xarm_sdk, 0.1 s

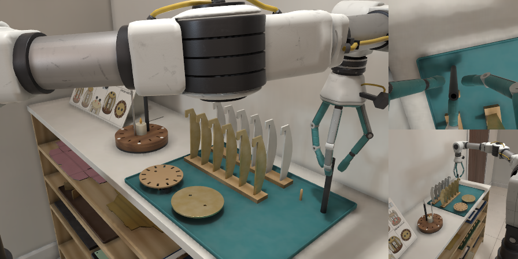R 665 -430 122, 0 0 -100, -79 62 0, 27, tips 0 -20 199, 17 10 199, -18 10 200. Base. Camera 59 -779 478, 54 75 -39, 81 -58 -1
arm.set_servo_cartesian([664.6, -429.9, 121.6, -180.0, 0.3, -128.2])
arm.set_gripper_position(133)
arm.move_thumb(0.0, -19.9, 199.0)
arm.move_index(17.3, 10.2, 199.3)
arm.move_middle(-17.6, 10.2, 199.6)
base.move(0.0, 0.0, 0.0)

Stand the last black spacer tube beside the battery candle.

arm.set_servo_cartesian([664.6, -429.3, 80.4, -179.9, 0.4, -128.2])
arm.set_gripper_position(132)
arm.move_thumb(0.0, -20.0, 198.9)
arm.move_index(17.4, 10.5, 199.2)
arm.move_middle(-18.2, 10.2, 199.5)
base.move(0.0, -0.1, 0.0)
